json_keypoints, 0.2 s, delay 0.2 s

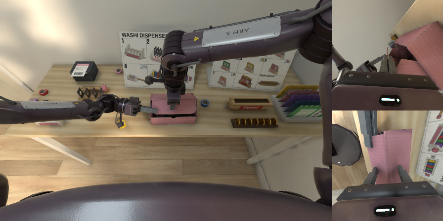R 502 -26 155, 17 0 -99, 98 2 17, 58. L 467 50 130, -9 -99 -13, 74 2 -68, 2. Base. Head 0 56. Camera 128 1 638, 56 0 -83, 0 -100 0
{"right": {"points": [481.2, -26.0, 272.9, 463.4, -26.5, 148.0, 540.1, -24.6, 161.4]}, "left": {"points": [478.7, 168.0, 145.2, 475.7, 49.7, 122.3, 459.3, 49.3, 137.2]}, "base": [0.0, 0.0, 0.000], "head": [-0.001, 0.977]}

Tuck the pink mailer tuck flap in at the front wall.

{"right": {"points": [480.3, -26.4, 272.2, 463.0, -26.9, 147.2, 539.6, -25.1, 160.8]}, "left": {"points": [478.7, 168.3, 146.7, 479.5, 50.0, 119.7, 453.3, 49.7, 143.6]}, "base": [0.0, 0.2, 0.000], "head": [0.001, 0.977]}
